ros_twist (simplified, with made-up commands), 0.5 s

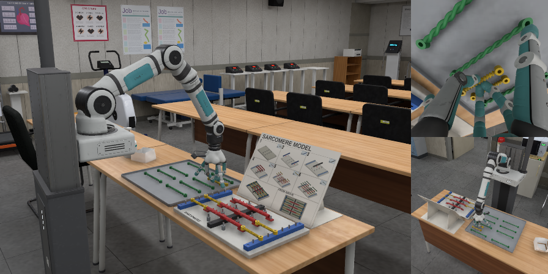R 620 79 751, 0 0 -100, 100 9 0, 6, tips 0 -10 146, 104 -34 137, 6 10 146, -6 10 146, -103 -33 138. Base. Camera -332 -1441 1404, 50 83 -24, 86 -51 -1

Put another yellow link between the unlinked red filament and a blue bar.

twist: {linear: {x: -0.035, y: -0.143, z: 0.100}, angular: {x: -0.02, y: 0.01, z: 0.00}}
gripper: {position: 0.008}
thumb: {thumb_x: 0.000, thumb_y: 0.000, thumb_z: 0.000}
index: {index_x: 0.000, index_y: 0.000, index_z: 0.000}
middle: {middle_x: 0.001, middle_y: -0.003, middle_z: -0.001}
ring: {ring_x: 0.000, ring_y: 0.000, ring_z: 0.000}
little: {little_x: 0.000, little_y: 0.000, little_z: 0.000}
cmd_vel: {linear: {x: 0.000, y: 0.000}, angular: {z: 0.000}}
